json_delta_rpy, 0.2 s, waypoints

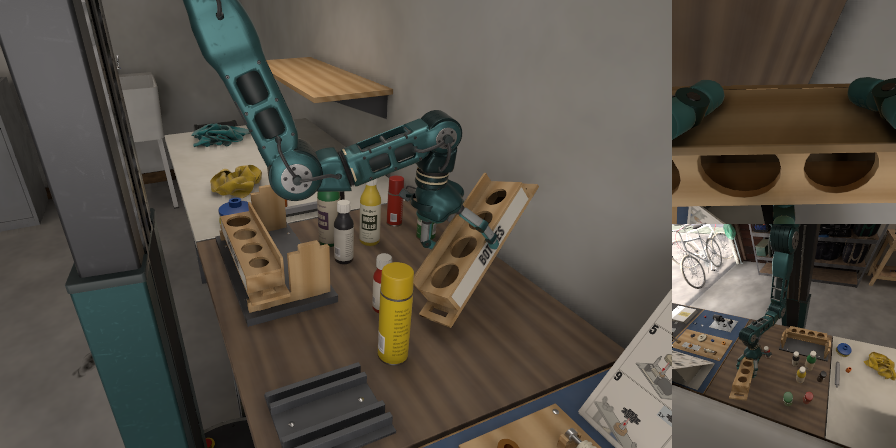R 532 -39 152, 60 -4 -80, 79 -10 60, 100, tips 0 -54 153, 49 28 153, -55 32 155. Base. Camera 61 -741 619, 24 85 -47, 96 -28 -1

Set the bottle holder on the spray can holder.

{"arm": {"position": {"x": 0.6, "y": 13.1, "z": 27.3}, "rotation": {"roll": 12.0, "pitch": -2.0, "yaw": -16.8}, "grip": 0.57, "thumb": {"thumb_x": 0.0, "thumb_y": 7.4, "thumb_z": -0.4}, "index": {"index_x": -6.8, "index_y": -4.0, "index_z": 0.0}, "middle": {"middle_x": 18.4, "middle_y": -11.0, "middle_z": 0.0}}}
